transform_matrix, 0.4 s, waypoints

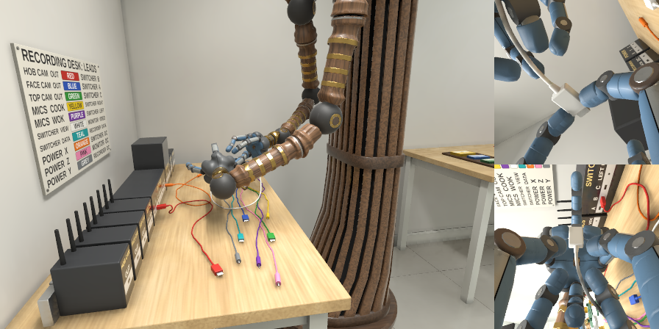R 441 -5 176, 85 50 -15, -45 57 -69, 38, tips 0 -29 179, 29 0 179, 0 28 179, -28 0 179. L 510 16 166, 1 -100 7, -14 -7 -99, 16, tips 0 18 162, 116 0 177, 0 -18 162, -115 0 177. Base. Camera 556 1164 436, -14 -96 -25, -99 15 -3
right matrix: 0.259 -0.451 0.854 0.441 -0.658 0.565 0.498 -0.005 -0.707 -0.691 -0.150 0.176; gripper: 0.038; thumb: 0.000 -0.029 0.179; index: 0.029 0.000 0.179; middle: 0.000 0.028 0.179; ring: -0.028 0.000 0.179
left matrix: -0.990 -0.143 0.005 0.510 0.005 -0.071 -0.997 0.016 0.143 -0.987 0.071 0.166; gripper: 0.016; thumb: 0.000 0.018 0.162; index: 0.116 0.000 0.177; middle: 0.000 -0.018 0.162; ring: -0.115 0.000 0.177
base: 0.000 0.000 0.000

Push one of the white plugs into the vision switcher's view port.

right matrix: 0.258 -0.452 0.854 0.447 -0.663 0.560 0.497 -0.003 -0.702 -0.695 -0.155 0.175; middle: 0.000 0.029 0.179; ring: -0.028 0.000 0.178
left matrix: -0.990 -0.144 0.005 0.509 0.005 -0.070 -0.998 0.016 0.144 -0.987 0.070 0.166; gripper: 0.001; thumb: 0.000 0.012 0.158; middle: 0.000 -0.009 0.156; ring: -0.116 0.000 0.177
